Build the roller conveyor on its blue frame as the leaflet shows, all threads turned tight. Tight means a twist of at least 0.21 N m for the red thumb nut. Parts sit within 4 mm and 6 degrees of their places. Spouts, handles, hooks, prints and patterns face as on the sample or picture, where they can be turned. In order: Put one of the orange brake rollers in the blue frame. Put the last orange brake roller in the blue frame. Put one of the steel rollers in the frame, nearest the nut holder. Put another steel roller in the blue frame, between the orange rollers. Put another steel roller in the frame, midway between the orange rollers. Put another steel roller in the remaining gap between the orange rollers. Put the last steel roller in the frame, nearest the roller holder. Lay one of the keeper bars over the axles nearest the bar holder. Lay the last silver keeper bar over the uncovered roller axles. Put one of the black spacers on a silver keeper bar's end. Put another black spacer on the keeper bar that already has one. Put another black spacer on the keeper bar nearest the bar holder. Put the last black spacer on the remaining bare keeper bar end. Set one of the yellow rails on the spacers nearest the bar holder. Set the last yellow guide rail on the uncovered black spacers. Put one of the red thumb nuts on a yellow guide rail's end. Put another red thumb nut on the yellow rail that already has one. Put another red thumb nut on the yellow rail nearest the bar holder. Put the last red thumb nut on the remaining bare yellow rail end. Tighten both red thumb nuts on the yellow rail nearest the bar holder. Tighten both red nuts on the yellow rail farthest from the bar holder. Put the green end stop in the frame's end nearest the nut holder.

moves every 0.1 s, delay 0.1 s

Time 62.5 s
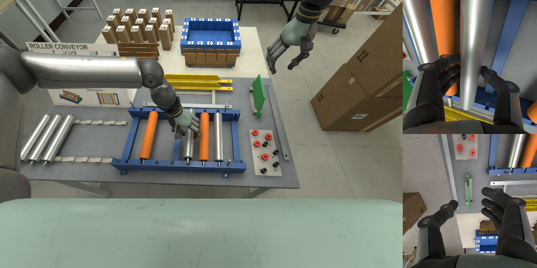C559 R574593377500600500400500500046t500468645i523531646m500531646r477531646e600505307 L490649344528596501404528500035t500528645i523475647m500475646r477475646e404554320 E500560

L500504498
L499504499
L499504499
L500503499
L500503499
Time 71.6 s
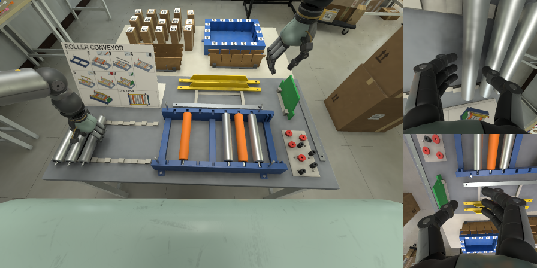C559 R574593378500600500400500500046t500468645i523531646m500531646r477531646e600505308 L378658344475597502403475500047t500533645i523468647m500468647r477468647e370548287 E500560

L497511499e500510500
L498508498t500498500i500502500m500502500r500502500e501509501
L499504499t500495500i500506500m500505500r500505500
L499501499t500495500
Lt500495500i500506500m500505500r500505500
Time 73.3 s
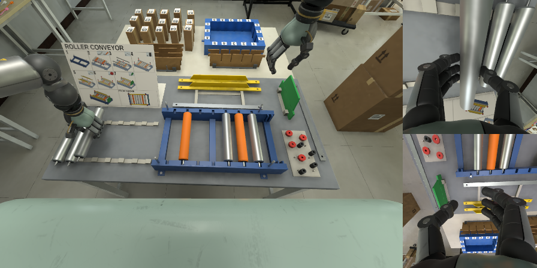C559 R574593378500600500400500500046t500468645i523531646m500531646r477531646e601505308 L385646344476597502403476500035t500527645i523474647m500474647r477474647e369546285 E500560

L551479499499500494500i500508498e515481520
L551484498499500494500e516483520
L552487498500500494500e519485522
L553491497500500494500e520487522
L554492498500500494500e524486524
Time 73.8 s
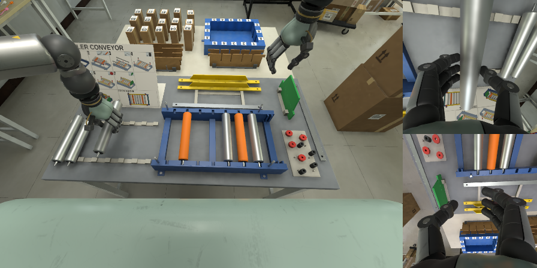C559 R574593378500600500400500500046t500468645i523531646m500531646r477531646e600505308 L412635344486599502401486500035t500527645i523475647m500475646r477475647e376536294 E500560

L554494498499500494500e523490523
L554494499500500493500e522495521
L553494498500500493500
L553493498500500493500
L552494498500500493500
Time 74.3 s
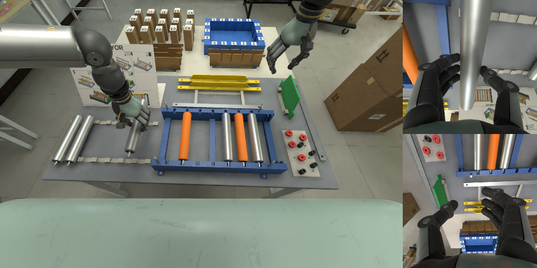C559 R574593377500600500400500500046t500468645i523531646m500531646r477531646e600505307 L442632344498600502400498501035t500527645i523475647m500475646r477475647e387532306 E500560

L553494499500500493500
L553494499500500493500e528500519
L554494499500500493500t500488497m500506499r500506499e528499518
L553494498500500494500e530502518
L553497498500500494500e530504517
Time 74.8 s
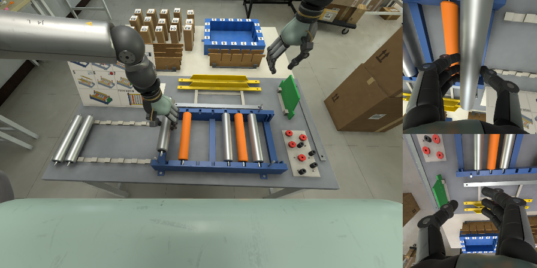C559 R574593377500600500400500500046t500468645i523531646m500531646r477531646e600505307 L472630344511599501401511501035t500527645i523475647m500475646r477475647e401532316 E500560

L553499499500500494500i500507498
L553503499500500493500
L552508499500500493500
L547516498500500495500e534516513
L542523498500500496500e535518511
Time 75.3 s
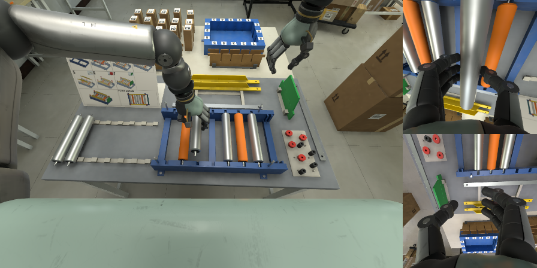C559 R574593377500600500400500500046t500468645i523531646m500531646r477531646e600505307 L501631344522598500402522500035t500527645i523475647m500475647r477475647e418537325 E500560

L530529499
L516530499
L505522499501500500500
L500514499t500489497m500505499
L498505499
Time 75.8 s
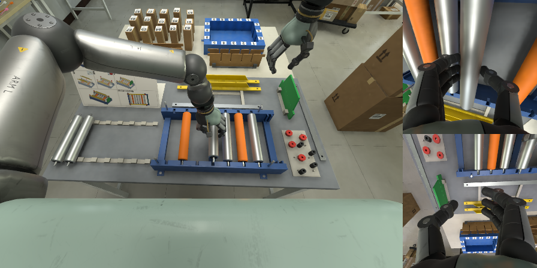C559 R574593377500600500400500500046t500468645i523531646m500531646r477531646e600505307 L516646343525597500403525500035t500528645i523475647m500475647r477475647e431547329 E500560

hold
L499498499
hold
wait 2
L498498499
hold
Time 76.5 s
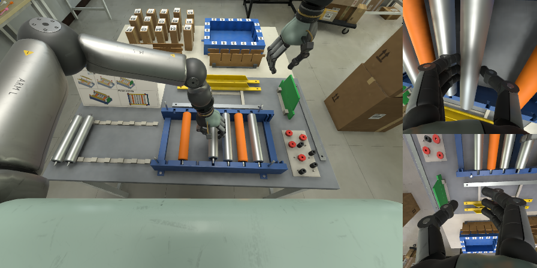C559 R574593377500600500400500500046t500468645i523531646m500531646r477531646e600505307 L516648344525597500403525500035t500528645i523475647m500475647r477475647e432548329 E500560

L498498499
hold
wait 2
L499499499
L500501498501499500500
L500503497
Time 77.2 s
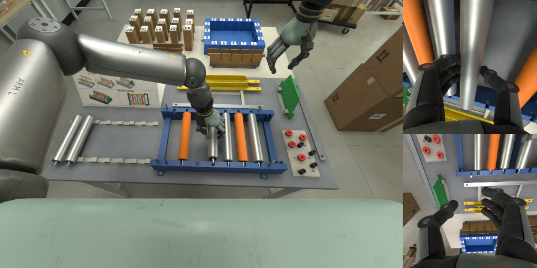C559 R574593377500600500400500500046t500468645i523531646m500531646r477531646e600505307 L515648344525597501403525500035t500528645i523475647m500475647r477475647e431548329 E500560

L500504497501500500500
L499504499
L499504499
L499504499
L499504499
